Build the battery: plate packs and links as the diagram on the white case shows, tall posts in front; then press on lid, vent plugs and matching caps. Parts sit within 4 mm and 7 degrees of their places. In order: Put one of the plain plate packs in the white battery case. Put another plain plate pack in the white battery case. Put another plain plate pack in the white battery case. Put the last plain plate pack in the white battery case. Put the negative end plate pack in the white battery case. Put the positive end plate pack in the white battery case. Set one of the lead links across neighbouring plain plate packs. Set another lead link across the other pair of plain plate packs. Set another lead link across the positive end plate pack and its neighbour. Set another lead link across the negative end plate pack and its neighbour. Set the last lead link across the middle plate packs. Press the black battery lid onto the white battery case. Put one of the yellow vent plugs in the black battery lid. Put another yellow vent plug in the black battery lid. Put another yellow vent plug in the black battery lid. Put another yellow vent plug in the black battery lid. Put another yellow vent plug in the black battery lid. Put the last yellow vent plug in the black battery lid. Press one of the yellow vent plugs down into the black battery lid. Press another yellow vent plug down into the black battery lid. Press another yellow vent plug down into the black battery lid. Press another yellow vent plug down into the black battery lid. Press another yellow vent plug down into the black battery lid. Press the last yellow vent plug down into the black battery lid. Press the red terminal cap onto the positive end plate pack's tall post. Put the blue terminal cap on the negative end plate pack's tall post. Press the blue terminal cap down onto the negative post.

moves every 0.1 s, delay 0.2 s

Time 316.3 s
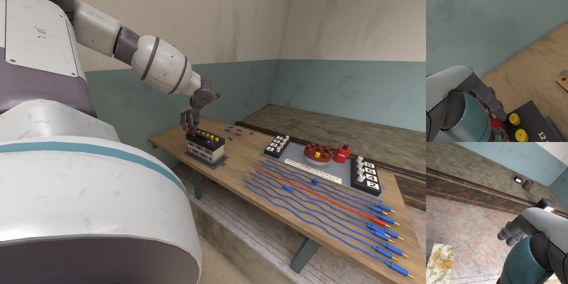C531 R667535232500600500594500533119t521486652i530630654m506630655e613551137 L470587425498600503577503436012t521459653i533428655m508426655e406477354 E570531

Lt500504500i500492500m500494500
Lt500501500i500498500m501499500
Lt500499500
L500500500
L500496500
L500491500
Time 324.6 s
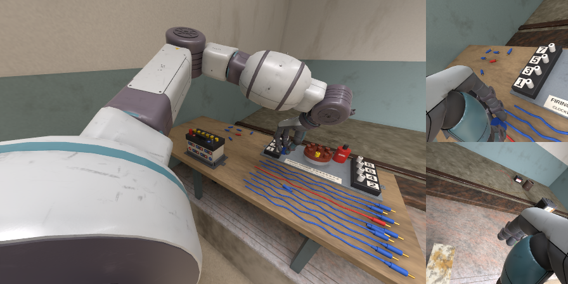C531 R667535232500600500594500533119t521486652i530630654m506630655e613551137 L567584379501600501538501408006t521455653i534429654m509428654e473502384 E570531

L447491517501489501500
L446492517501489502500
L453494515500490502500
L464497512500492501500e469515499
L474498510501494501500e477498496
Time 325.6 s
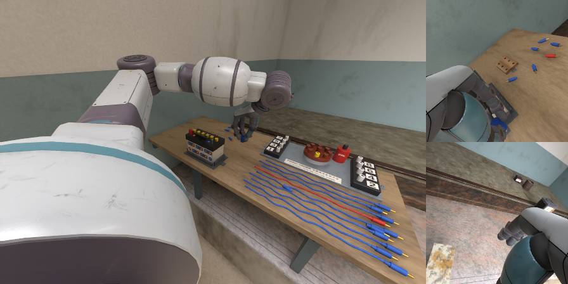C531 R667535232500600500594500533119t521486652i530630654m506630655e613551137 L530578391500600502561502421006t521455653i534429654m509428654e435517386 E570531

L477499507501495501500e481487491
L474498508501495501500e479470485
L464498511501493501500e474452476
L455498513500491501500e471448470
L456499513500491500500e476447467
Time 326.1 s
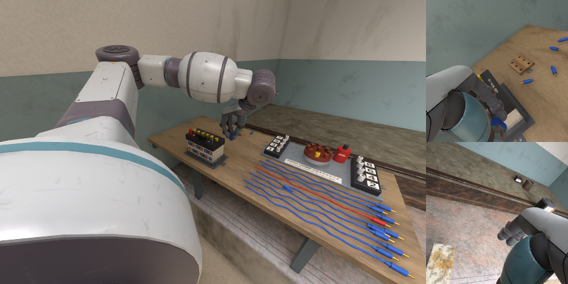C531 R667535232500600500594500533119t521486652i530630654m506630655e613551137 L514578396499600503569503428006t521455653i534429654m509428654e424505379 E570531

L464501511500492500500e487448468
L474502509501494501500e497457475
L484502506500496501500e499476485
L492501503
hold
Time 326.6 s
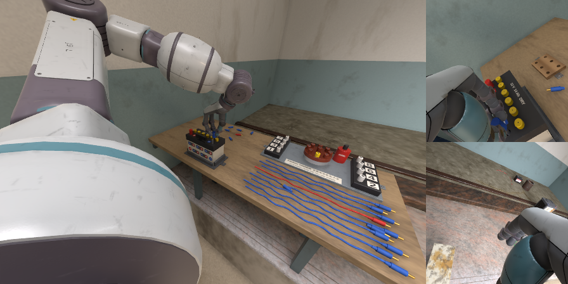C531 R667535232500600500594500533119t521486652i530630654m506630655e613551138 L500578401498600503577503436006t521455653i534429654m509428654e417483365 E570531

hold
hold
L500500499502500498500
L499500498503500496500t502483494i497510496m499508496
L498500497504500494500
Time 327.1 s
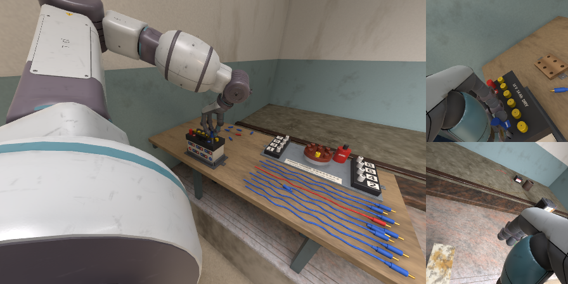C531 R667535232500600500594500533119t521486652i530630654m506630655e613551137 L499579401499600503577503436006t521455653i534429654m509428654e416483364 E570531

L497501497505500492500
L497501498506501491500
L497501497506501491500
L497500497506500491500
L497500497506500492500
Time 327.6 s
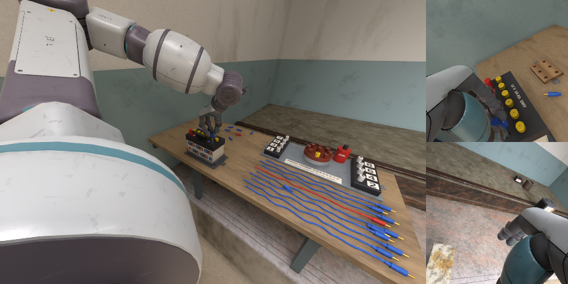C531 R667535232500600500594500533119t521486652i530630654m506630655e613551137 L498579400514598513576497436006t521455653i533429654m509428654e409482359 E570531

L498501498505500494500
L499501498503500495500
hold
hold
hold
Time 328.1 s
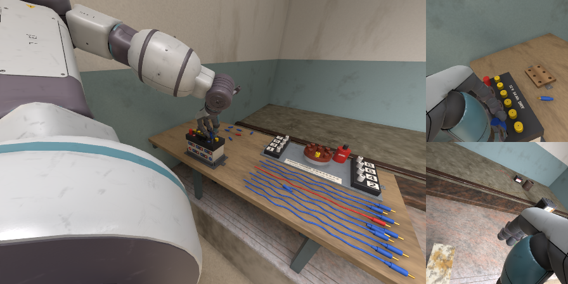C531 R667535232500600500594500533119t521486652i530630654m506630655e613551137 L498579399523595519576494435006t521455653i533429654m509428654e403481355 E570531

L498501501498501497500
L497501502497501494500
L496502503496502493500
L497504502496502493500
L498506502497501495500
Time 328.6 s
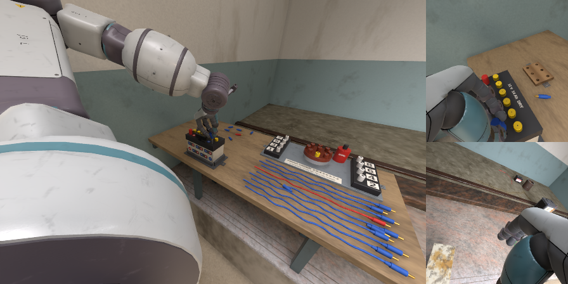C531 R667535232500600500594500533119t521486652i530630654m506630655e613551137 L497580400531594514574486434006t521455653i533429654m509428654e399482353 E570531

L500507501
L500508500
L500509500
L500509500
L500509500
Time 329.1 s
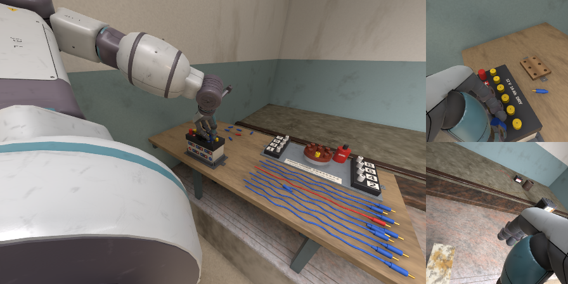C531 R667535232500600500594500533119t521486652i530630654m506630655e613551137 L497583400534593512573482434006t521455653i533429654m509428654e397483352 E570531

L500509500
L500508500
L499506500499500500500
L499504500
hold
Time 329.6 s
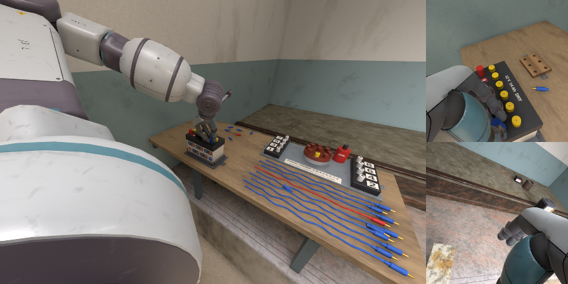C531 R667535232500600500594500533119t521486652i530630654m506630655e613551138 L497587400534593512573482434007t522456653i533429654m508429653e398484354 E570531

hold
L499505500t500482494m500506498
L499508500
L499512500
L498514500
L498517500t502481493i499509497m500506497
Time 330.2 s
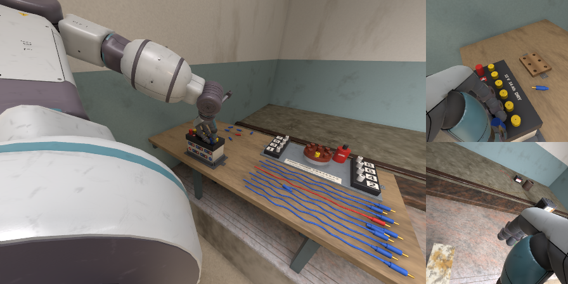C531 R667535232500600500594500533119t521486652i530630654m506630655e613551138 L497587401534593512573482434007t522456653i533429654m508429653e398485355 E570531

L499519500
L499519499
L499518499
L499518499
hold
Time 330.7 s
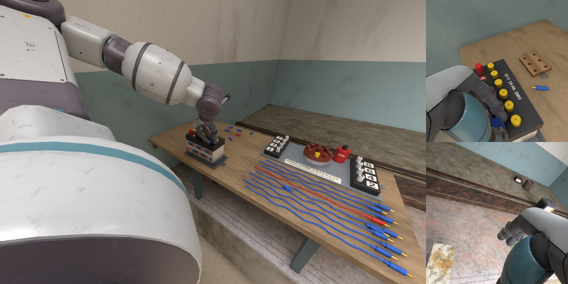C531 R667535232500600500594500533119t521486652i530630654m506630655e613551138 L497589401534593513573482434007t523459653i534432653m509432650e398485356 E570531

hold
L500514498
L500511498
L500507499
L499502499
L499500499
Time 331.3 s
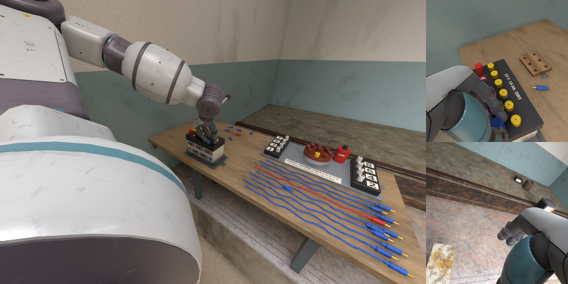C531 R667535232500600500594500533119t521486652i530630654m506630655e613551138 L497589401534593512573482434007t523458653i534431654m509431651e398485355 E570531

L499498499
hold
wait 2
L499499500
L499498500t502481494i497510497m499506498
hold
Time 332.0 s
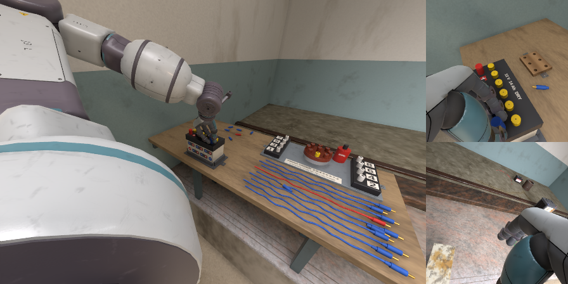C531 R667535232500600500594500533119t521486652i530630654m506630655e613551137 L497588400534593511573482434007t522457653i535430654m509430652e398484354 E570531

hold
hold
Lt501486496i498508497m500505498
Lt500495499i499503499m500502499
Lt500501500i500499500m500499500
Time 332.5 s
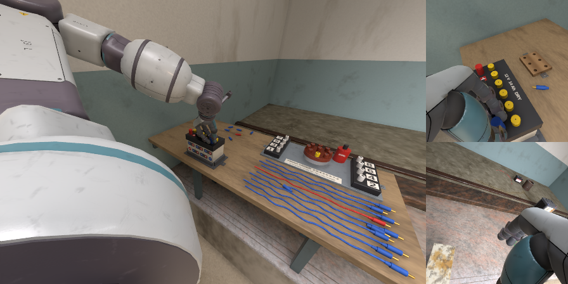C531 R667535232500600500594500533119t521486652i530630654m506630655e613551137 L497588400534593511573482434007t522457653i534429655m508430653e398484354 E570531

hold
L499499499i500499500m500498500
Lt500500499i500499500m500498500
Lt500502499i500497500m500496500
Lt500506500i500491500m500493501
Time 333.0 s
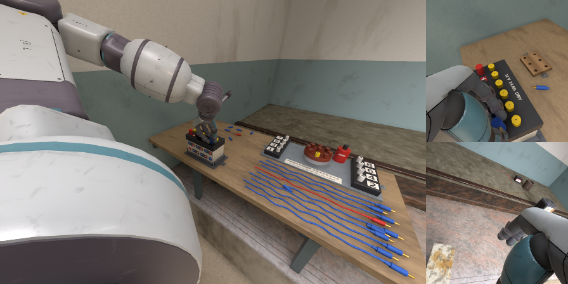C531 R667535232500600500594500533119t521486652i530630654m506630655e613551137 L497587400534593511573482434011t522459653i534427655m508429653e398484354 E570531

Lt500507500i500490499m501493501
Lt500504500i500494499m501495501
Lt499501500i500499500m501497501
hold
L500499500t500499500i500502500m500498501
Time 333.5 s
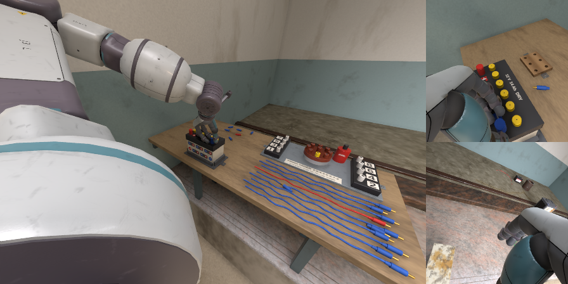C531 R667535232500600500594500533119t521486652i530630654m506630655e613551137 L497587400534593511573482434026t522466653i534418654m509421654e398484354 E570531

L500494500t500499500i500501500m500498501
L500488500m500498501
L500479500500500502500m500499500
L501472501499501504500
L502464501497501509500e507490499
